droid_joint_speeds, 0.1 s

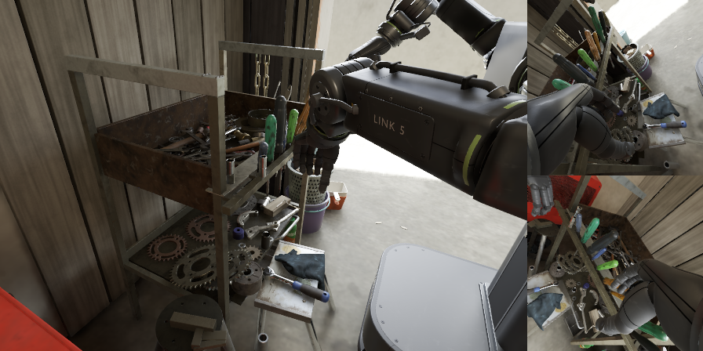R joints 126 41 -104 137 79 -65 75, 386 -46 770, 1 -1 -100, 89 46 0, 48, tips 13 9 105, 18 69 106, 3 70 105, -10 70 102, -23 72 92. L joints 131 91 -132 132 101 -54 -22, 373 259 664, 0 0 -100, -52 85 0, 48, tips 13 -9 105, 18 -69 106, 3 -70 105, -10 -71 102, -23 -72 92. Torso joints 391. Camera 256 725 921, 39 -79 -48, -89 -46 4

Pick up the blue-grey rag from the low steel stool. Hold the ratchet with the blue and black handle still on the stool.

[-0.15, -0.11, -0.47, 0.03, -0.57, 0.56, -0.10, 0.40, 0.000, 0.000, 0.000, 0.000, 0.000, 0.000, 0.000, 0.000, 0.000, 0.000, 0.000, 0.000, 0.000, 0.000, 0.000, -1.30, -0.30, 0.79, -0.02, -0.05, 0.39, -0.58, 0.41, 0.000, 0.000, 0.000, 0.000, 0.000, 0.000, 0.000, 0.000, 0.000, 0.000, 0.000, 0.000, 0.000, 0.000, 0.000, -0.018]
